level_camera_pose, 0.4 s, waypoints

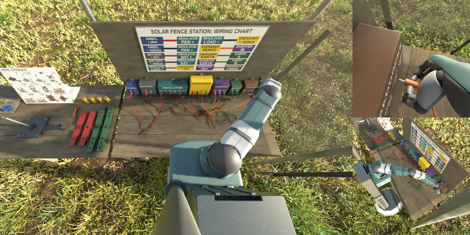R 626 838 625, -35 80 48, 84 50 -22, 2, tips 17 35 106, 18 58 107, 7 46 62. Base. Head 0 64. Camera 896, 0 90 44, 100 0 0
R656710406465580548584550478002t500500500i500500500m500500500 B500500500 E500500

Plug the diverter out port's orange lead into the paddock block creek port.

R656709407465580548584550478000t501511495i502490494
